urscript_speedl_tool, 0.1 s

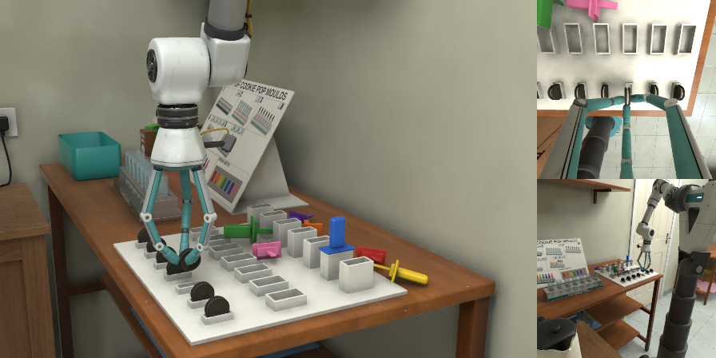R -132 355 919, 0 100 0, -4 0 -100, 8, tips 0 -9 198, 11 7 199, -9 6 199. Base. Camera 419, 0 25 97, 100 0 0

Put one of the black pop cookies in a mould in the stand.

speedl(in_tool([-0.075, -0.199, -0.113, 0.00, 0.01, 0.05]), a=5)
rq_move(255)
set_thumb([0.000, 0.000, 0.000])
set_index([0.000, 0.000, 0.000])
set_middle([0.000, 0.000, 0.000])
set_base([0.000, 0.000, 0.00])
